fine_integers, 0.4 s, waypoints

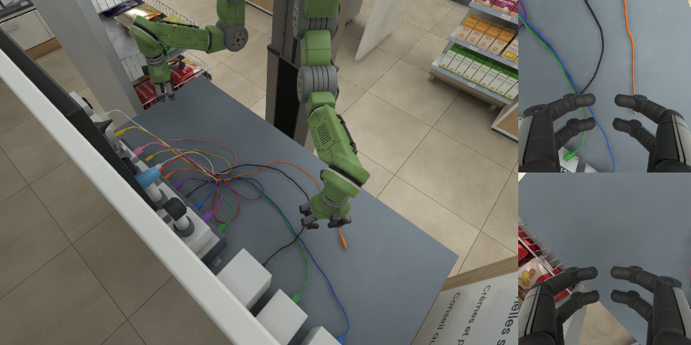R 350 -241 72, 0 0 -100, 50 86 0, 15, tips 19 -16 130, 18 16 130, -18 16 131, -18 -16 131. L 307 486 86, -1 0 -100, -78 62 1, 23, tips 19 20 131, 18 -19 131, -18 -20 131, -18 19 131. Base. Camera 633 580 821, -35 -38 -85, -74 67 1
34988,-24143,7156,8203,30318,-31,1541,1860,-1587,13042,1842,1554,13033,-1842,1576,13082,-1842,-1552,13076,30709,48623,8636,13647,-28195,-40,2323,1858,1977,13076,1842,-1946,13097,-1842,-1984,13062,-1842,1938,13058,0,0,0

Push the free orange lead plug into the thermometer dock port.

34964,-24110,7164,8204,30319,-39,1532,1861,-1582,13039,1842,1544,13040,-1842,1605,13097,-1842,-1606,13067,26161,54033,4478,15559,-27244,26,2334,1858,1983,13076,1842,-1956,13090,-1842,-1914,13024,-1842,1947,13050,-14,0,0
